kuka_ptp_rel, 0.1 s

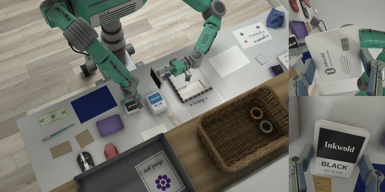R joints 125 -4 22 100 -31 -30 48, 491 -122 35, 0 3 -100, -9 -100 -3, 83. L joints 60 41 109 101 -26 -34 5, 498 25 208, 1 -100 1, 0 1 100, 82. Torso joints 243. Base. Camera 970 -370 1368, -33 23 -92, 48 87 4

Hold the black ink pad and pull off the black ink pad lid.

R: PTP_REL {A1 -0.78, A2 -0.34, A3 -0.41, A4 -0.21, A5 -0.08, A6 0.73, A7 0.08}
R: GRIP(71.0)
L: GRIP(71.1)
